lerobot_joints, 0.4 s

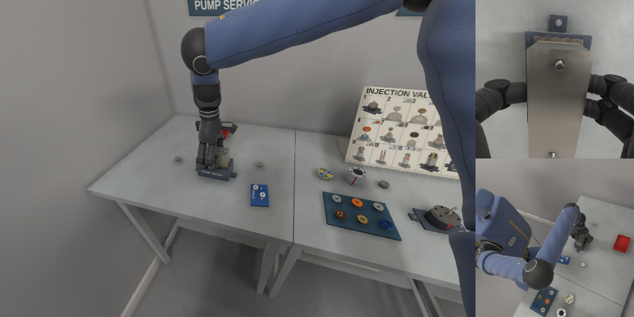R joints 122 10 -107 112 -68 25 24, 614 114 64, 0 0 -100, -98 20 0, 45, tips 0 -35 159, 15 33 160, -15 33 160. Torso joints 504. Base. Head 3 40. Camera 141 2 478, 76 4 -65, 5 -100 0
{"j1.pos": 121.8, "j2.pos": 10.3, "j3.pos": -107.0, "j4.pos": 112.0, "j5.pos": -67.9, "j6.pos": 24.6, "j7.pos": 23.6, "grip.pos": 30, "thumb_x.pos": 0.0, "thumb_y.pos": -34.7, "thumb_z.pos": 158.8, "index_x.pos": 15.2, "index_y.pos": 33.2, "index_z.pos": 160.0, "middle_x.pos": -15.2, "middle_y.pos": 33.1, "middle_z.pos": 160.4, "t1.pos": 503.5, "forward.pos": 0.0, "left.pos": 0.0, "turn_left.pos": 0.0, "pan.pos": 3.0, "tilt.pos": 40.1}

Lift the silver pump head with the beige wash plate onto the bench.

{"j1.pos": 121.8, "j2.pos": 10.3, "j3.pos": -107.0, "j4.pos": 112.0, "j5.pos": -67.9, "j6.pos": 24.6, "j7.pos": 23.5, "grip.pos": 15, "thumb_x.pos": 0.0, "thumb_y.pos": -12.7, "thumb_z.pos": 149.2, "index_x.pos": 15.2, "index_y.pos": 15.6, "index_z.pos": 153.3, "middle_x.pos": -15.2, "middle_y.pos": 15.3, "middle_z.pos": 152.7, "t1.pos": 503.5, "forward.pos": 0.0, "left.pos": 0.0, "turn_left.pos": 0.0, "pan.pos": 3.2, "tilt.pos": 40.2}
